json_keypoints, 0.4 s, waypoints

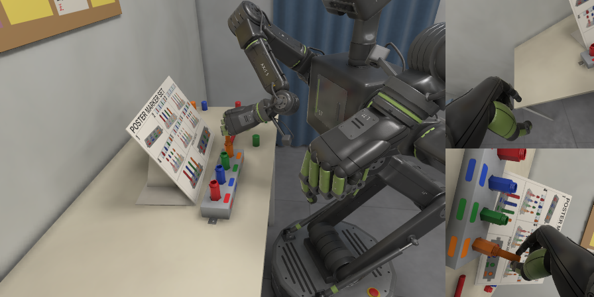R 393 -91 145, 24 -82 -52, 95 30 -4, 3, tips 17 35 125, 15 61 125, 6 44 66, -10 42 59, -21 40 53. L 343 434 301, 0 -1 -100, -100 9 0, 26, tips 16 -18 124, 15 -76 125, 6 -44 74, -10 -40 66, -22 -39 60. Base. Camera 544 728 599, -13 -84 -53, -98 20 -8
{"right": {"points": [364.2, 6.8, 208.1, 382.2, -94.9, 145.8, 403.7, -88.0, 145.0], "thumb": [16.8, 34.6, 124.7], "index": [15.5, 60.9, 125.2], "middle": [6.0, 43.6, 66.3], "ring": [-10.2, 42.0, 58.9], "little": [-21.3, 40.5, 53.1]}, "left": {"points": [343.2, 434.8, 420.8, 319.7, 435.9, 300.8, 365.9, 431.8, 300.7], "thumb": [15.6, -18.1, 124.2], "index": [14.9, -75.5, 125.4], "middle": [6.3, -43.5, 73.8], "ring": [-10.0, -40.3, 65.8], "little": [-21.6, -38.8, 59.9]}, "base": [0.0, 0.0, 0.000]}

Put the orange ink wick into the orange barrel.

{"right": {"points": [364.2, 6.6, 174.2, 383.6, -94.5, 111.7, 402.6, -88.5, 111.0], "thumb": [15.8, 38.6, 123.7], "index": [15.6, 56.1, 123.9], "middle": [5.9, 43.7, 66.5], "ring": [-10.3, 42.1, 59.0], "little": [-21.3, 40.5, 54.1]}, "left": {"points": [343.5, 434.8, 420.7, 320.0, 435.7, 300.8, 366.1, 431.7, 300.7], "thumb": [15.4, -18.0, 124.2], "index": [15.0, -75.9, 125.6], "middle": [6.3, -43.6, 74.0], "ring": [-10.1, -40.2, 65.3], "little": [-21.4, -38.7, 59.9]}, "base": [0.1, 0.0, 0.000]}
